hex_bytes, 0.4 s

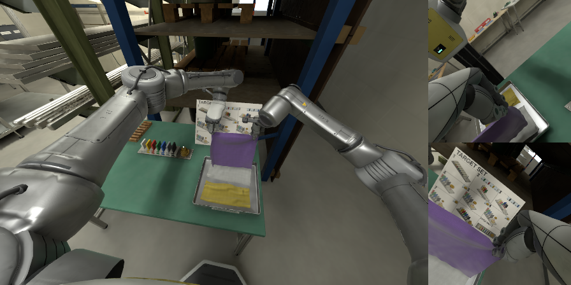R 193 458 511, 0 100 0, 15 0 99, 0, tips 17 44 135, 27 53 135, 4 52 136, -11 46 60. L -11 445 533, 0 100 0, 29 0 96, 0, tips 17 -41 134, 24 -50 134, 8 -51 135, -11 -47 60. Base. Head 10 44. Camera 717, 0 70 72, 100 0 0

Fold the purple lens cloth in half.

83389180380F800807FEE8008008008008008008008008008008008008518868008118197FCFFF800800800800800800800800800800800800800800800800800
